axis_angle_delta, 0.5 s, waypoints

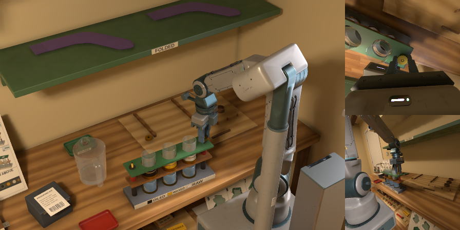R 370 51 179, 0 0 -100, 42 -91 0, 26. Base. Camera -764 872 1328, 68 -41 -60, -53 -85 -1

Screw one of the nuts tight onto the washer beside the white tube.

position: -0.1 0.1 0.0; rotation: 0.01 0.00 -1.00 57.8; gripper: 2.3
base: 0.0 0.0 0.0
